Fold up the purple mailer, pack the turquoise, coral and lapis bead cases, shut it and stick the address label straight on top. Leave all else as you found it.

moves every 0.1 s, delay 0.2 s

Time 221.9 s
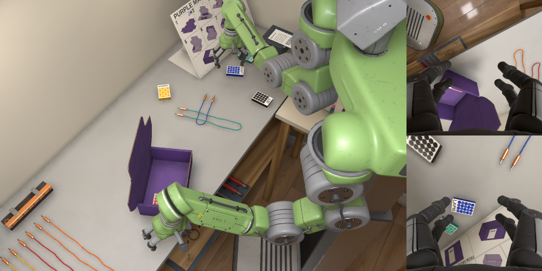C554 R530788554500600499400500497082t519451647i518549646m482549646r482451647e563733485 L474778359483598506413488453081t518548646i518452646m482452646r482548647e555748355

R537501553501534500500
R537501553501534500500
R535502549501532500500
R523500531502521500500
R509498511
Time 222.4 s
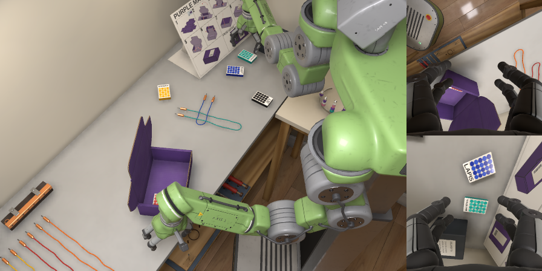C554 R549789581500600498416501553082t519451647i518549646m482549646r482451647e566726506 L474778359483598506413488453081t518548646i518452646m482452646r482548647e555747355

R501498500
hold
R500502499t500498500i500503500m500503500r500497500
R497516501t500495500i500505500m500505500r500495500
R494530502501499500500
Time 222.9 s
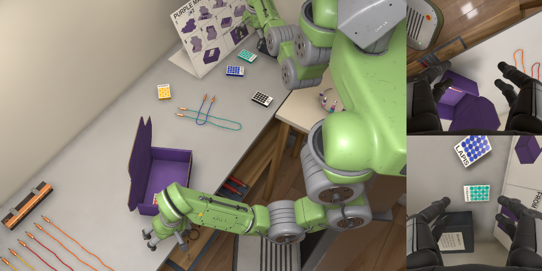C554 R551789584500600500419500559082t519451647i518549646m482549646r482451647e567725508 L474778359483598506413488453081t518548646i518452646m482452646r482548647e555747355

R495537501
R498535500501499500500
R501529499
R501524498
R501519499
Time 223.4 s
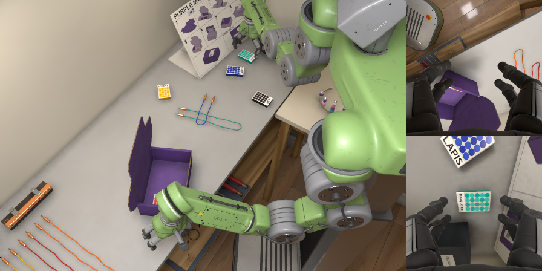C554 R549806584500600500419500558091t519446647i518553646m482553646r482447647e565730510 L474778359483598506413488453081t518548646i518452646m482452646r482548647e555747355

R501516499
R501509499
R501503499500500500500
hold
hold
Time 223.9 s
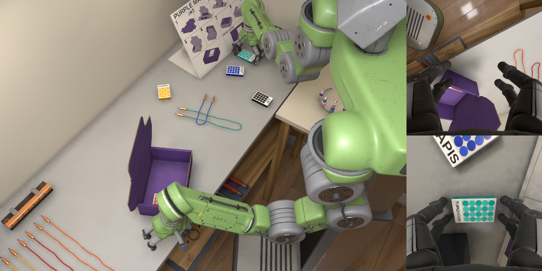C554 R549813584501600501419500558091t519446647i518553646m482553646r482446646e565731511 L474778359483598506413488453081t518548646i518452646m482452646r482548647e555747355

Rt500506500i500496500m500497500r500503500
Rt500512500i500491500m500491500r500509500
Rt500514500i500487500m500487500r500513500
Rt500508499i500487500m500487500r500513500
Ri500489500m500489500r500512500
Rt500496500i500496500m500496500r500502500
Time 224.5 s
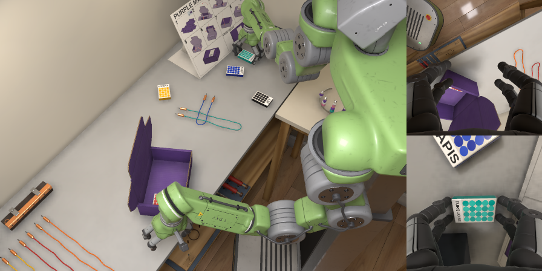C554 R549813584501600500419500558073t519457647i518545646m482545646r482455646e565731511 L474778359483598506413488453081t518548646i518452646m482452646r482548647e555747355

Rt500500501i500491500m500492500r500508500
Rt500505500i500487499m500488499r500513499
Rt500505500i500486499m500487499r500514499
hold
Rr500515499
Ri500488499r500514499
